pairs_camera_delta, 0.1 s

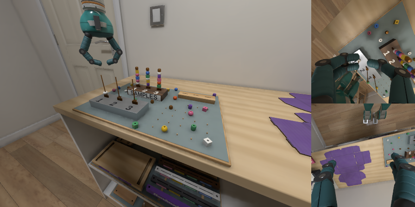R 292 -188 -63, 0 88 48, -83 -27 49, 126, tips 0 -75 146, 12 74 147, -12 74 147. L -182 -136 372, -3 89 46, 90 -18 41, 15, tips 0 17 129, 12 -16 131, -12 -16 130. Base. Head 34 29. Camera 193, 0 -88 -48

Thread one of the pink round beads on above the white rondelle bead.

R: position x=+0 y=+0 z=+0 index index_x=+0 index_y=+0 index_z=+0 middle middle_x=+0 middle_y=+0 middle_z=+0 | L: position x=-6 y=-3 z=+41 rotation rx=+0.3 ry=+1.2 rz=+0.9 thumb thumb_x=+0 thumb_y=-1 thumb_z=+0 index index_x=+0 index_y=+0 index_z=+0 middle middle_x=+0 middle_y=+1 middle_z=+0
